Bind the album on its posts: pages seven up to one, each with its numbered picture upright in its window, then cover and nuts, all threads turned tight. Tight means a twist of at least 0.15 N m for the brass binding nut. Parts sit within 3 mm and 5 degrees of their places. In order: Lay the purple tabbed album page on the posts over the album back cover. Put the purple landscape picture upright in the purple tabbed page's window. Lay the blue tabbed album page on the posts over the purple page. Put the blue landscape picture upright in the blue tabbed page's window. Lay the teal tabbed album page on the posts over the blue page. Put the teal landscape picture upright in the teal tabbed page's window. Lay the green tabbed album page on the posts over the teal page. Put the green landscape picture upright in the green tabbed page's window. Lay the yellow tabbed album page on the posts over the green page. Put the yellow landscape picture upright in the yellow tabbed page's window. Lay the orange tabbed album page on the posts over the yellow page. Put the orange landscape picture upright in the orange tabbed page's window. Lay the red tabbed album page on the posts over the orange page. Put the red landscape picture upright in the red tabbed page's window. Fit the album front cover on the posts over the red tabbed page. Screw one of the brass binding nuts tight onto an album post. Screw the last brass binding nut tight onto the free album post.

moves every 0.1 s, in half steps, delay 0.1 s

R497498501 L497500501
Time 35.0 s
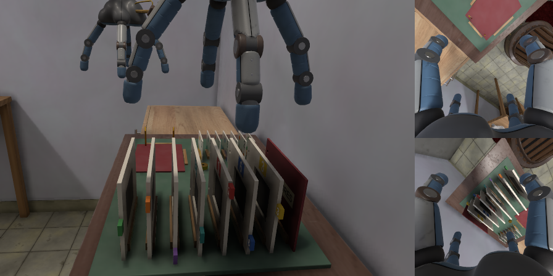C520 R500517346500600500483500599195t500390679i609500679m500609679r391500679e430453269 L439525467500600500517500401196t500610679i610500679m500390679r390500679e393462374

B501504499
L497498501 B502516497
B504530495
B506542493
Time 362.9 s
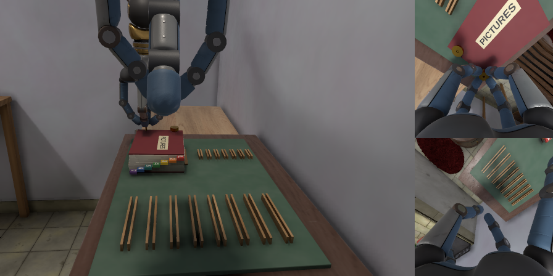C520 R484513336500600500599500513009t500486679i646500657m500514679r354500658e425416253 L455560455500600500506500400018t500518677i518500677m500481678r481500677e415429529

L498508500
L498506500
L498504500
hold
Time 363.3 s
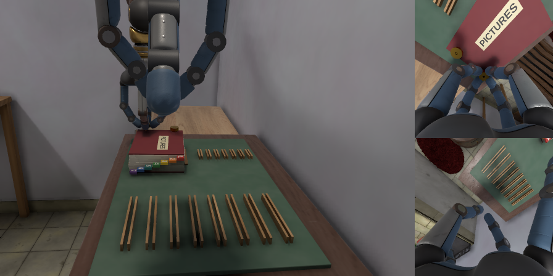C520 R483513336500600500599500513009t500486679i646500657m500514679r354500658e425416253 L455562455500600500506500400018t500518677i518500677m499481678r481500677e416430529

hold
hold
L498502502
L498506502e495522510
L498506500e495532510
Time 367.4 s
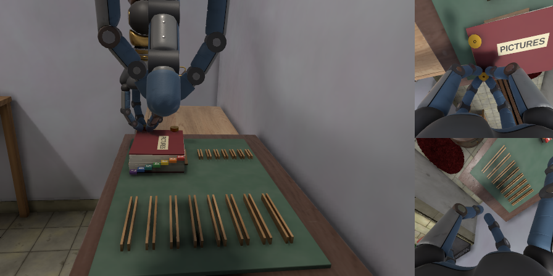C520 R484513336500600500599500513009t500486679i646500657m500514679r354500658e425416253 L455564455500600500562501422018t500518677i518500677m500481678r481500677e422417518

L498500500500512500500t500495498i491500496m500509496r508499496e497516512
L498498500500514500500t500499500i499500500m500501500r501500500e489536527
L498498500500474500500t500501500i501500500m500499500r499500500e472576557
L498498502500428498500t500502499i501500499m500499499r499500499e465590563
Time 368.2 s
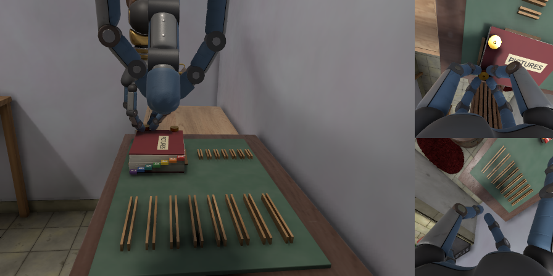C520 R483513336500600500599500513009t500486679i646500657m500514679r354500658e425416253 L455563455500600500597500476026t500522677i522500678m500477678r478500678e415434531

L498498500500404500500t500501501i502500500m500499500r498500500
L498498500500406500500t500502501i503500501m500498501r498500501e493522509
L498498502500406500500t500502501r498500501
L498496500500406498500t500502501
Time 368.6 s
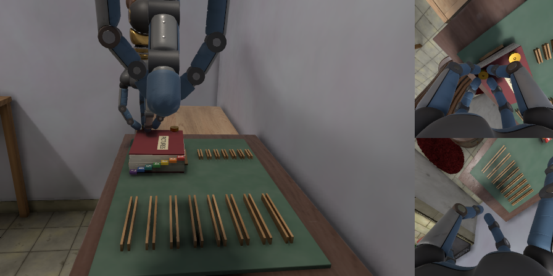C520 R484514336500600500599500513009t500486679i646500657m500514679r354500658e425416253 L455563455499600500588501547029t500524678i524500678m499475678r476500678e412439534

L498498500502406500500i501500500e493524509
L496500500500404500500t500502500i501500500m501499500r499500500
L498500500500404500500t500501500e493530505
L498498502500406500500
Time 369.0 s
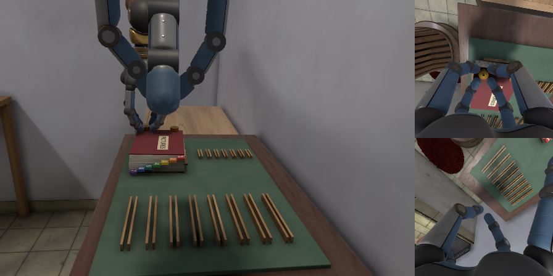C520 R484513336500600500599500513009t500486679i646500657m500514679r354500658e425416253 L455563455500600500534500594032t500526678i526500678m500475679r475500678e410445536

L498498502500406500500
L498498500500406500500e491532505
L496500500500406500500
L498500500502404500500e491532505
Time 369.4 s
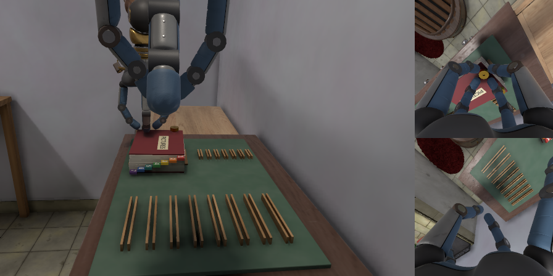C520 R483513336500600500599500513009t500486679i646500657m500514679r354500658e425416253 L455563455500600500463500593033t500526678i526500679m500474679r474500678e407452538

L498500500500404500500
L498498500500406500500e489530505
L498500500500406500500
L498500500500406500500
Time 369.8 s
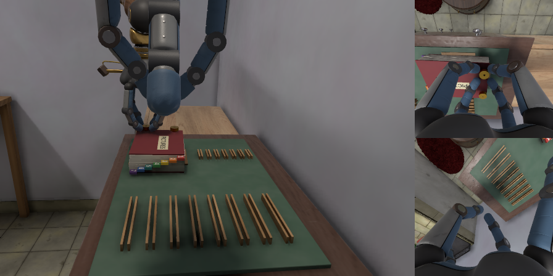C520 R484513336500600500599500513009t500486679i646500657m500514679r354500658e425416253 L455562455499600500410500544033t500526678i526500679m500474679r474500678e404459539

L498500502500404498500e486540503
L498498502502404498500
L498498500500404500500e488540499
L498500500500402500500
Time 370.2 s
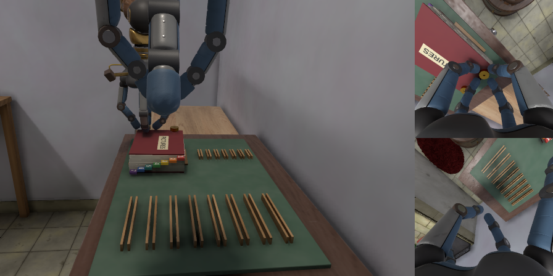C520 R483513336500600500599500513009t500486679i646500657m500514679r354500658e425416253 L455563455500600500404500473033t500526678i526500679m500474679r474500678e400468540

L496502500500402500500e484548496
L498500500500402500500
L498500502500400498500e485546492
L498502500500400498500
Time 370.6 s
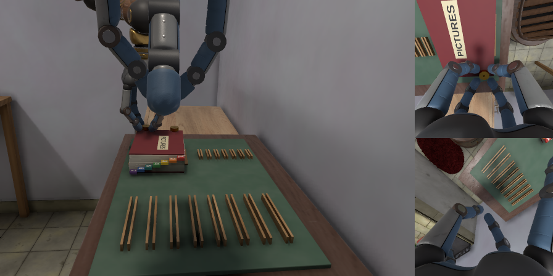C520 R484513336500600500599500513009t500486679i646500657m500514679r354500658e425416253 L455563455500600500449499414033t500526678i526500679m500474679r474500678e396479540

L498502500500424500500e491538489
L498500500500464500500
hold
hold
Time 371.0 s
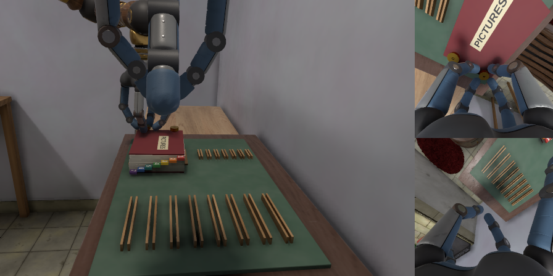C520 R484513336500600500599500513009t500486679i646500657m500514679r354500658e425416253 L455563455500600500492500400033t500526678i526500679m500474679r474500678e394484539

L496498502502492500500t500498500i498500500m500503500r502500500
L496500502502482500500t500496500i496500500m500505500r504500500
L498500500500478500500t500496500i496500500
L498500500500486500500t500496500i495500500m500505500r504500500
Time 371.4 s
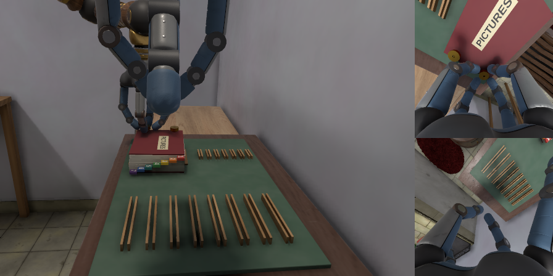C520 R484513336500600500599500513009t500486679i646500657m500514679r354500658e425416253 L455563455500600500501500400027t500523679i524500679m500477679r477500679e393486538

L498498500500528500500t500501500i499500500m500501500r501500500e510484501
L498498500500574500500t500497499i495500498m500506498r505500498
L498498500500594500500t500494497i491500495m500510494r509500495e523450506
L498500500498598500500t500492496i489500494m500512493r511500494
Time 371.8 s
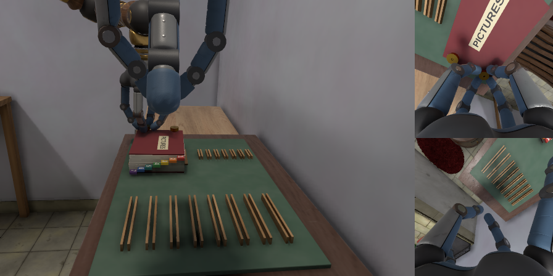C520 R483513336500600500599500513009t500486679i646500657m500514679r354500658e425416253 L455563455500600501469500405022t500521678i520500678m500480679r479500678e396479539

L498498500498598500500m500511494e522450502
L498498500500598500500t500494497
L498498500500598500500
L498496500500598500500e520456498
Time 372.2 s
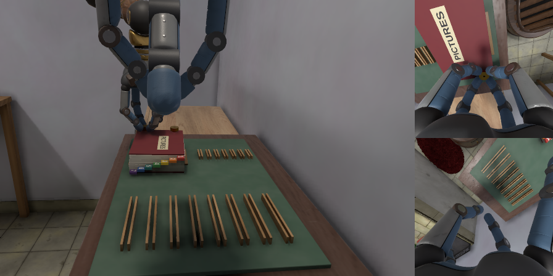C520 R484513336500600500599500513009t500486679i646500657m500514679r354500658e425416253 L455564455500600500412500452019t500520678i519500677m500481678r480500677e400469540

L498498500500598500500
L498498500500598502500e521458494
L498498502500598502500
L498498502500598500500e519462492
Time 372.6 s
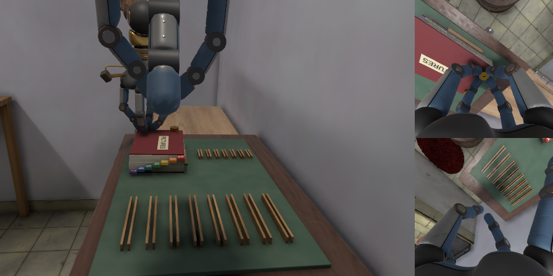C520 R484513336500600500599500513009t500486679i646500657m500514679r354500658e425416253 L455564455500600500403500525020t500520678i519500677m500481678r480500677e404460539

L498498502500596500500
L498498500500596500500e517464492
L498498500500598500500
L498498502500598500500
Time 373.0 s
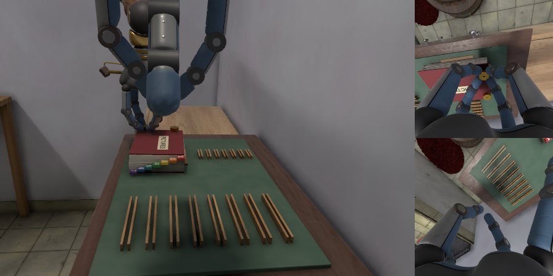C520 R484513336500600500599500513009t500486679i646500657m500514679r354500658e425416253 L455564455500600500446500584019t500520678i519500677m500481678r480500677e407451538

L498498502500598500500e515468489
L498498502500598500500
L498496500500598500500
L500498500500598500500e515474488
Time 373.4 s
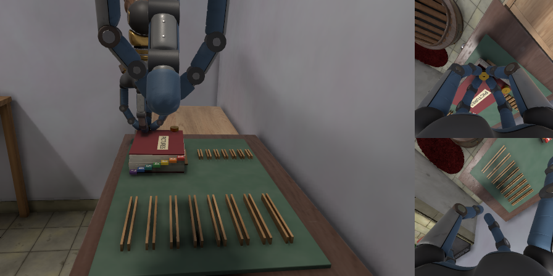C520 R484513336500600500599500513009t500486679i646500657m500514679r354500658e425416253 L455564455500600500518500598019t500520678i519500677m500481678r481500677e410445536

L500498502500598500500
L498496500500596500500e516474484
L498498500500596500500
L498498500500596500500e514476485
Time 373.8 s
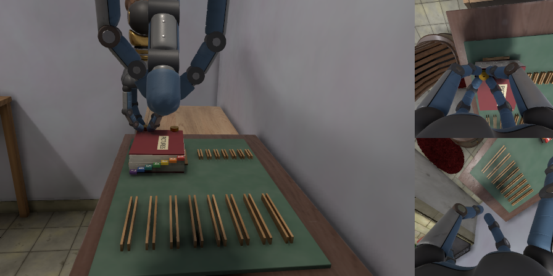C520 R483513336500600500599500513009t500486679i646500657m500514679r354500658e425416253 L455564455500600500580500560019t500520678i519500677m500481678r481500677e413439533

L498498500500594500500
L498498500500594500500e511480487
L500496500500594500500
L498498500500594500500e512482485
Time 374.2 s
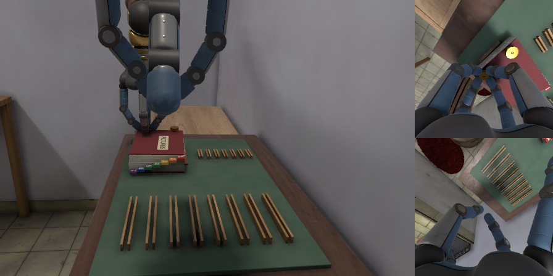C520 R484513336500600500599500513009t500486679i646500657m500514679r354500658e425416253 L455564455500600501600500492019t500520678i519500677m500481678r481500677e415434531

L498498500500592500500
L498498500500578500500e509484489
L498498500498542500500
hold
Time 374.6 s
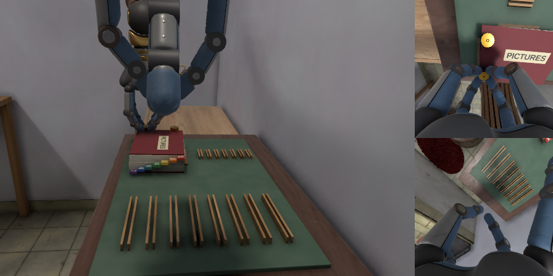C520 R484513336500600500599500513009t500486679i646500657m500514679r354500658e425416253 L455564455500600501576500436019t500519678i519500677m500481678r481500677e416430529

L498498500500500500500
hold
L498498500500504500500t500496498i495500498m500506497r505500498
L498496500500514500500t500499500i499500500m500501500r501500500
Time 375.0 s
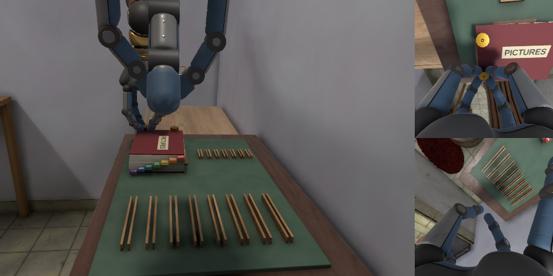C520 R484513336500600500599500513009t500486679i646500657m500514679r354500658e425416253 L455564455500600500575500434019t500519678i519500677m500481678r481500677e416430529

L498496500500504500500t500501500i501500500m500499500r499500500
L498496500500458500500t500502500i501500500m500499500r499500500
L498496502500418500500t500502499i502500499m500499499r498500499e495516508
L498496502500404500500t500503499i502500499m500498499r497500499
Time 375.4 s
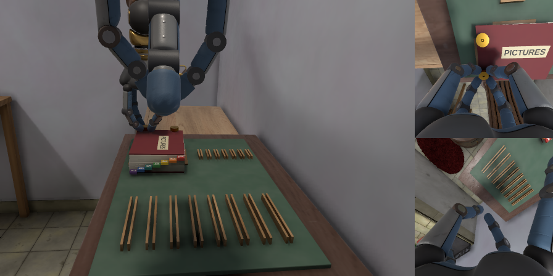C520 R484513336500600500599500513009t500486679i646500657m500514679r354500658e425416253 L455563455500600500585500448023t500521678i521499678m500479679r479500678e416431530

L498496500500404498500t500502500e495520508
L498498500500404498500
L498500502500402500500t500501501i501500501m500498501r499500501e493528509
L496500500500402500500t500502501i502500501m500497501r499500501
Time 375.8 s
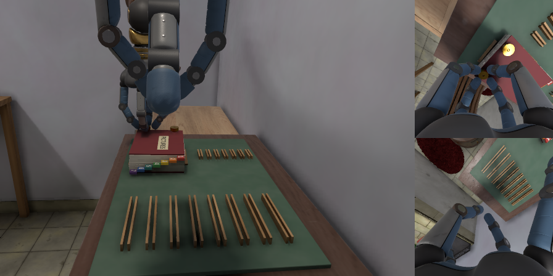C520 R483513336500600500599500513009t500486679i646500657m500514679r354500658e425416253 L455563455500600500598500520027t500524678i523499677m500477678r476500677e413436532

L498498500500404500500i503501501r498500502e495526506
L498498500500404500500
L498500502500404500500e493528507
L498500502500404500500t500501500
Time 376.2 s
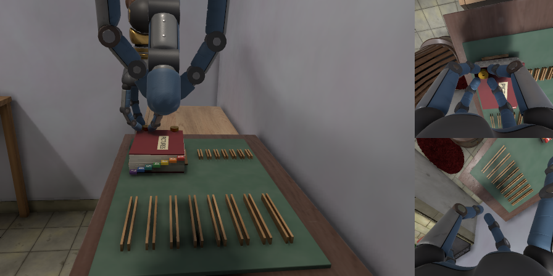C520 R484513336500600500599500513009t500486679i646500657m500514679r354500658e425416253 L455563455500600500559500581032t500525678i525500678m500474679r474500679e411441535

L498500500500404500500e493532505
L498500500500402500500
L496498500500402500500e494530503
L498498500500404500500
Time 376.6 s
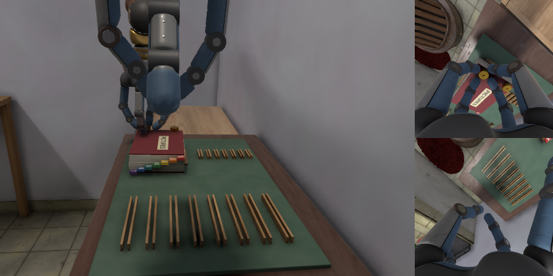C520 R484513336500600500599500513009t500486679i646500657m500514679r354500658e425416253 L455563455499600500488500599033t500526678i526500678m500474679r474500679e408448537

L498500500500404500500
L498500502500404500500e489536505
L498498502500404500500
L498498500502404500500e492532503
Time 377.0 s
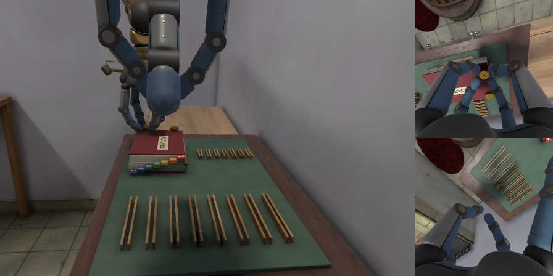C520 R483513336500600500599500513009t500486679i646500657m500514679r354500658e425416253 L455563455499600500424500565033t500526678i526500678m500474679r474500679e405455539

L498500498500402500500
L498500500500402498500e488538503
L496500502500404498500
L496498500500404500500e488540499
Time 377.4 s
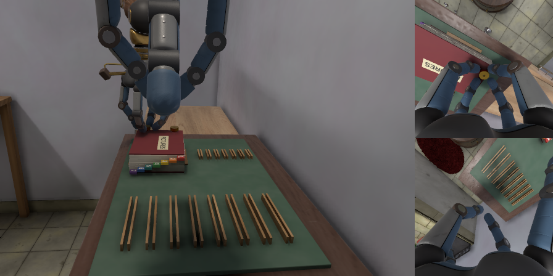C520 R484514336500600500599500513009t500486679i646500657m500514679r354500658e425416253 L455563455500600500400500496033t500526678i526500678m500474679r474500679e402464540

L498498500500404500500
L500500502500404500500e488540497
L498502502500404500500
L498500500500404500500
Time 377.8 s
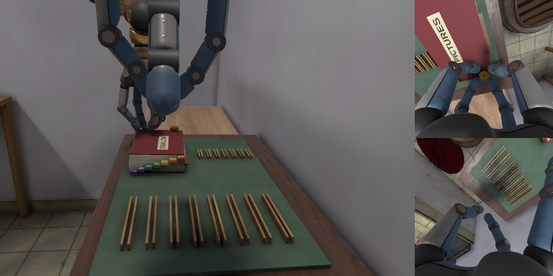C520 R483514336500600500599500513009t500486679i646500657m500514679r354500658e425416253 L455563455500600500429499430033t500526678i526500678m500474679r474500679e398473540

L496500500502402500500e487548493
L498500500502408498500
L498502500500442498500
L498500500500478500500
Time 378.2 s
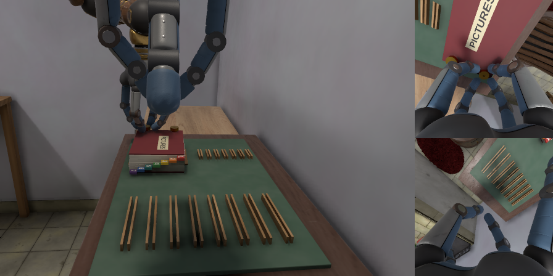C520 R483513336500600500599500513009t500486679i646500657m500514679r354500658e425416253 L455563455500600500490500401033t500526678i526500678m500474679r474500679e394482539

hold
hold
L496500500500492500500t500499501i499500501m500502500r503500500e502500498
L496500500500482500500t500496501i496500501m500505500r505500500e500504498
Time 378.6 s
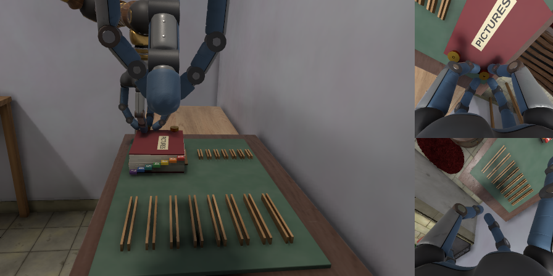C520 R484513336500600500599500513009t500486679i646500657m500514679r354500658e425416253 L455563455500600500495500400033t500526678i526500678m500474679r474500679e394483539

L498500500500478498500t500495500i495500500r505500500
L498500500500486498500t500494500i494500500m500505500r505500500
L496500502500528500500t500497499i495500498m500504498r504500498
L498498502500574500500t500495498i492500496m500508496r508500496e520460504
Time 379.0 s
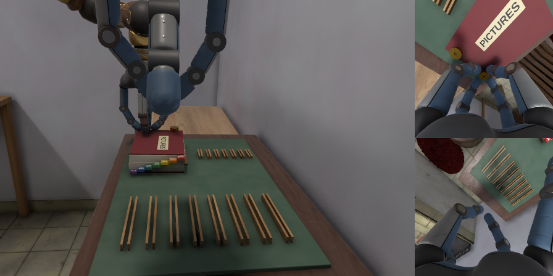C520 R483513336500600500599500513009t500486679i646500657m500514679r354500658e425416253 L455564455500600500504500400022t500520679i521500679m500479679r479500679e394483539

L498498500500596500500t500494496i490500494m500510494r510499494
L498498500500600500500t500493496i490500494m500510495r511499494e526448501
L498498500500598500500
L498496500500598500500r510500495
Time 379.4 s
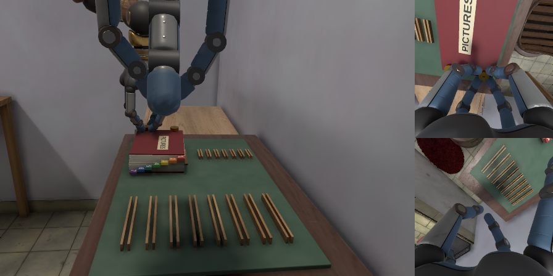C520 R484513336500600500599500513009t500486679i646500657m500514679r354500658e425416253 L455564455500600500438500422019t500519678i519500678m500481678r481500678e399472540

L498496500500598502500e522456496
L498496500500598502500
L498496500500598500500e521454496
L498496500498598500500
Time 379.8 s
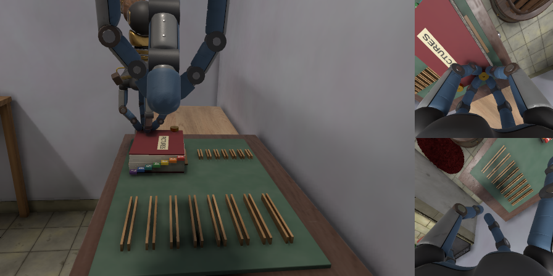C520 R484513336500600500599500513009t500486679i646500657m500514679r354500658e425416253 L455564455500600500401500485019t500519678i519500678m500481678r481500678e403462540

L498496500500598500500
L498496500500598500500e519462492
L498496500500598500500
L498496500500598500500e519462488
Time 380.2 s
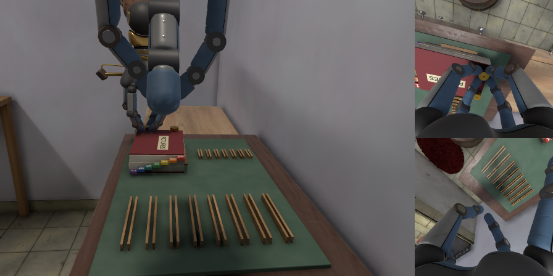C520 R483513336500600500599500513009t500486679i646500657m500514679r354500658e425416253 L455564455500600500418500557019t500519678i519500678m500481678r481500678e406454538

L498496500500600502500
L498496500500600502500
L498498500500598500500e518472486
L498496500500596500500
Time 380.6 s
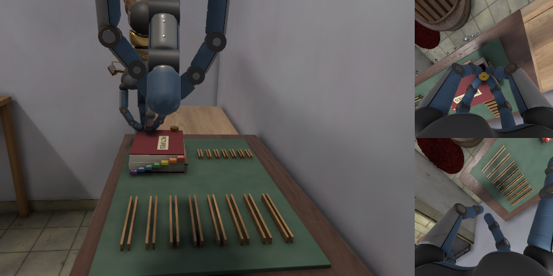C520 R484513336500600500599500513009t500486679i646500657m500514679r354500658e425416253 L455564455499600500480500598019t500519678i519500678m500481678r481500678e410447536

L498496500500594500500e513472489
L498498502500592500500
L498496502500594500500e513472487
L498496502500594500500
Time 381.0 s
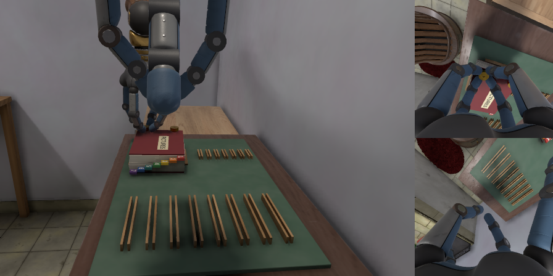C520 R484513336500600500599500513009t500486679i646500657m500514679r354500658e425416253 L455564455500600500550500587019t500519678i519500678m500481678r481500678e412441534

L498498500500594500500
L498496500500594500500e514474485
L498496500500594500500
L498496500500594500500
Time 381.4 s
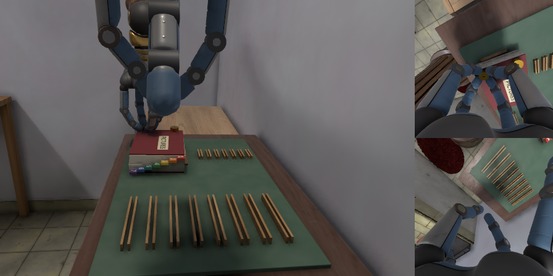C520 R484513336500600500599500513009t500486679i646500657m500514679r354500658e425416253 L455564455500600500595500532019t500519678i519500678m500481678r481500678e415435531

L498496502500592500500e509478489
L498498502500592500500
L498498500500594500500
L498496500500588500500e509482487
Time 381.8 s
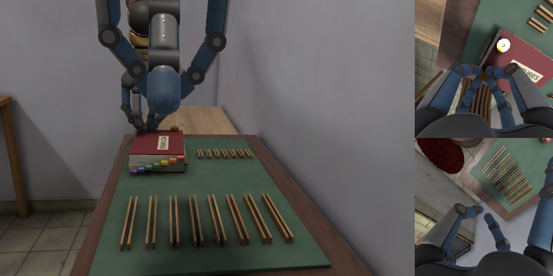C520 R483513336500600500599500513009t500486679i646500657m500514679r354500658e425416253 L455564455500600500593500462019t500519678i519500678m500481678r481500678e416431529

L498496502500554500500
L498496502500518500500
Lt500495497i493501497m500507496r508499496
Lt500496498i495501498m500506497r506499497
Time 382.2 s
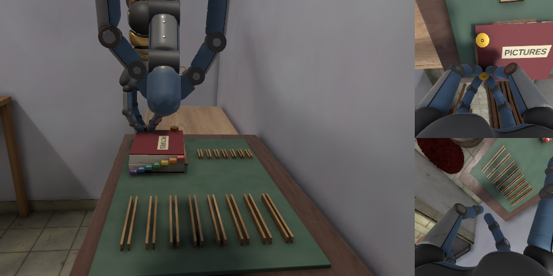C520 R484513336500600500599500513009t500486679i646500657m500514679r354500658e425416253 L455564455500600500575500434019t500519678i519500678m500481678r481500678e417429528

hold
Lr506500497
hold
hold
L498496502
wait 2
L498494502500512500500t500498499i497500499m500503499r503500499
L498494502500516500500t500500499i500499500m500501500r501500500
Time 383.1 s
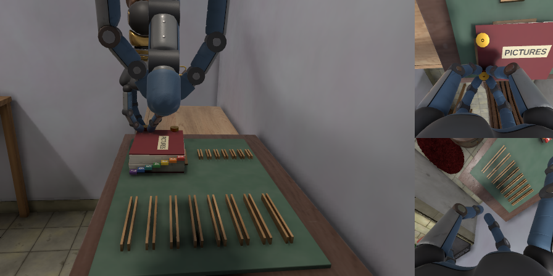C520 R484513336500600500599500513009t500486679i646500657m500514679r354500658e425416253 L455564455500600500574500433020t500520678i520501678m500481678r480500678e417429528

L498494500500474500500t500501500i501500500m500499500r499500500
L498494500500428500500t500501500i502500500m500498499r499500499e497512506
L498496502500406500500t500502500i503500499m500498499r498500499
L498498502500402498500t500503500i503500500m500497500r497500500e493520511
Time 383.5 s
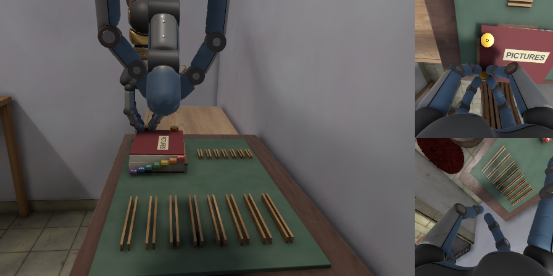C520 R483513336500600500599500513009t500486679i646500657m500514679r354500658e425416253 L455563455500600500591501459023t500521678i521501678m500479678r479500679e416431529

L498500500500404498500t500503500i503500500m500497500r497500500
L498498500500404500500e495522508
L496498500500402500500t500502500i502500500m500498500r498500500
L496498500500404500500e493528509
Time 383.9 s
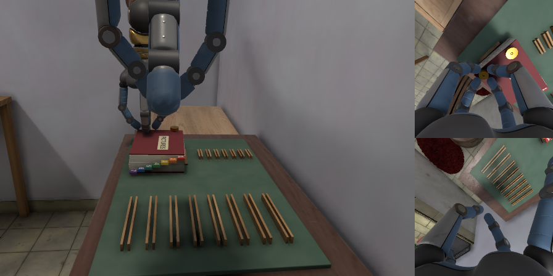C520 R484513336500600500599500513009t500486679i646500657m500514679r354500658e425416253 L455563455500600500595500532029t500524678i524501678m500476678r475500678e414435532

L496500500500404500500m500498501e495528506
L498500502500404500500i501500501
L498500500500404500500t500501501e495528506
L498498500500402500500r499500500
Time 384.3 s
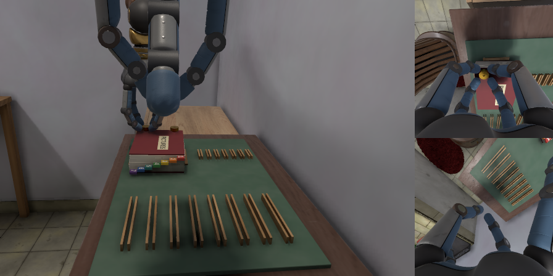C520 R483513336500600500599500513009t500486679i646500657m500514679r354500658e425416253 L455563455499600500549500587032t500526678i526501679m500474679r474500679e411441535

L498500500500402500500e493526507
L498500502500404500500
L498498500502404500500
L498498500502404500500e491532507
